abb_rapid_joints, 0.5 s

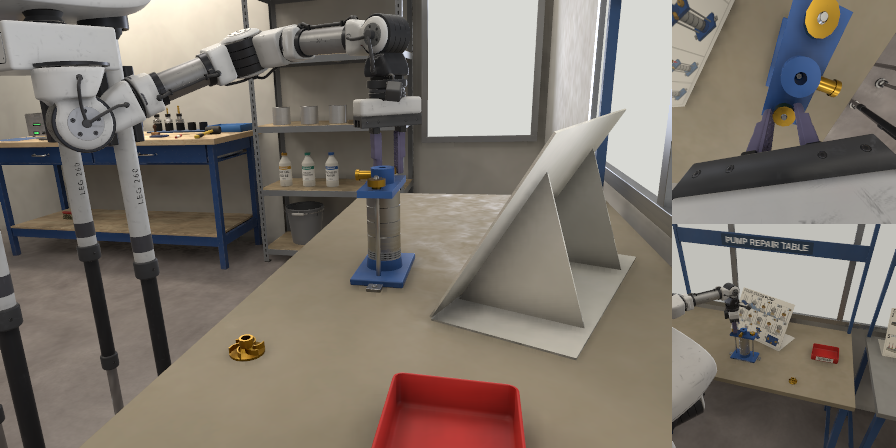R joints -73 110 95 83 -111 -88 -151, 737 290 180, 0 0 -100, -61 -79 0, 29. Torso joints 651. Base. Camera 1200 -474 322, -59 76 -26, 80 60 -5
MoveAbsJ [-72.6,110.1,94.6,82.6,-110.6,-88.0,-151.0], vmax, fine, tool0;
g_MoveTo 28.7;
Set_torso [650.6];
Set_base [0.0,0.0,0.0];

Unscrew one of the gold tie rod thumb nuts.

MoveAbsJ [-72.4,111.1,95.8,82.7,-111.6,-87.0,-167.5], vmax, fine, tool0;
g_MoveTo 43.7;
Set_base [-0.2,0.0,0.0];
